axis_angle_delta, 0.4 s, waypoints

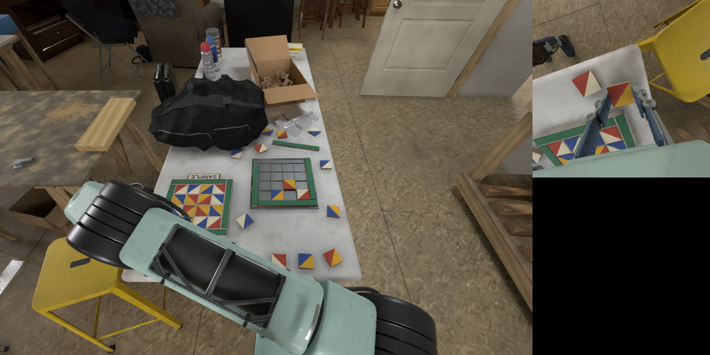R 287 581 47, 1 0 -100, -4 100 0, 47. Base. Camera -4 142 799, 64 6 -77, 9 -100 0

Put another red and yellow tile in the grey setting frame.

position: 5.6 -6.5 4.0; rotation: -0.01 0.03 1.00 13.9; gripper: 4.4
base: 0.0 0.0 0.0
